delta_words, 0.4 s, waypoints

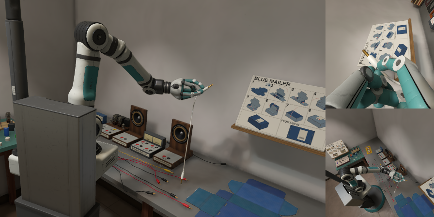R 211 262 1167, 99 -3 -15, 11 81 58, 18, tips 0 21 113, 8 -5 143, -15 -16 86, -6 5 142, -16 -5 147. Base. Camera 787, 3 30 95, 100 -9 0

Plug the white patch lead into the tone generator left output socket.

R right 0 tipleft 1 open 2t500507487i489507491m503499507r509492492l500500500 B512592499
